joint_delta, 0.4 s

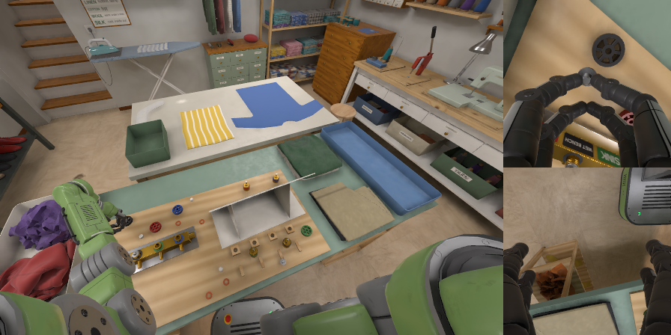R joints 85 -48 83 75 125 142 -50, 107 -495 159, 0 0 -100, 0 100 0, 126, tips 18 -74 147, 18 74 147, -18 74 147, -18 -74 147. L joints 39 16 38 41 141 117 -119, 479 521 80, 0 0 -100, 75 -66 0, 7, tips 18 10 147, 18 -12 146, -18 -6 146, -18 6 146. Torso joints 805. Base. Camera 110 -6 828, 64 -7 -76, -10 -99 0

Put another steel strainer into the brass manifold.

R500500500500500500500500i500500500m500500500r500500500 L501497502501499502498493t500495498i500509497m500505497r500495498 B500500500
